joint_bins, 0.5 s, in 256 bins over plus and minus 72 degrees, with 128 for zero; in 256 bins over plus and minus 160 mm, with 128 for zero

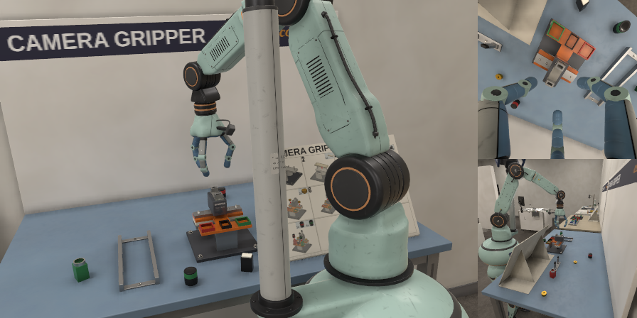R joints -27 16 101 -6 57 -59, 422 204 224, 1 -4 -100, 1 100 -4, 72, tips 0 -44 147, 38 22 147, -38 22 147. Torso joints 302. Base. Camera -626 420 574, 92 -26 -30, -29 -96 -4

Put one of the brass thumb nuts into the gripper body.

131 128 127 128 129 125 111 128 133 128 125 125 128 131 126 128 128 128 128 128
